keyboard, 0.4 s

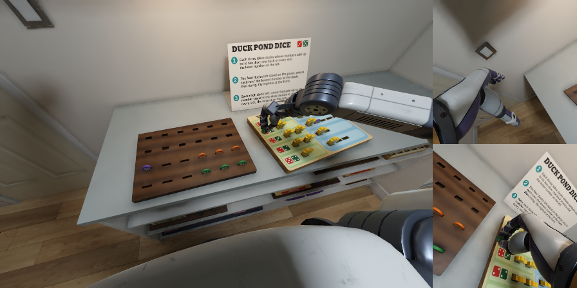R 184 377 380, 0 100 0, -31 0 95, 1, tips 15 38 124, 23 55 125, 7 54 126, -10 43 55, -22 42 51. L -509 68 367, 0 100 0, 25 0 -97, 96, tips 15 12 123, 21 -106 124, 4 -106 125, -13 -107 122, -28 -104 102. Base. Head -15 51. Camera 1285, 0 78 63, 100 0 0

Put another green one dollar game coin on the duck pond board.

R> d89 w31 q1 x1
